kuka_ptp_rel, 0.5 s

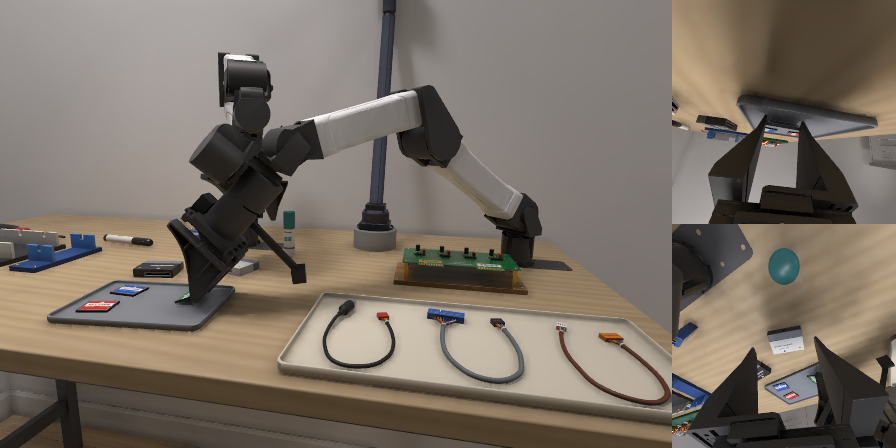R joints 28 -22 126 72 95 46, 194 -211 103, 11 -5 -99, 31 95 -2, 75. L joints 52 58 48 35 70 -24, 409 -209 19, 10 -67 -73, 99 12 2, 43. Camera 938 99 235, -96 -20 -19, -20 98 1

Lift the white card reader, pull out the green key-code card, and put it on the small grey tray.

R: PTP_REL {A1 0.38, A2 -0.43, A3 -0.19, A4 0.41, A5 0.03, A6 0.30}
R: GRIP(74.9)
L: GRIP(32.2)
